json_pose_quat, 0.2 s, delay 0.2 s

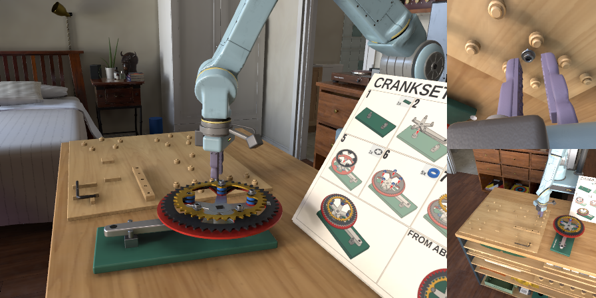R 560 -17 870, 1 -1 -100, -62 -79 0, 18. Base. Camera 822 714 1156, -34 -89 -29, -93 35 1
{"arm": {"position": [0.560, -0.017, 0.870], "rotation": [0.003, 0.946, -0.325, 0.006], "gripper": 0.018}, "base": [0.000, 0.000, 0.000]}

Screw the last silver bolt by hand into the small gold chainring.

{"arm": {"position": [0.559, -0.019, 0.861], "rotation": [0.003, 0.945, -0.326, 0.005]}}
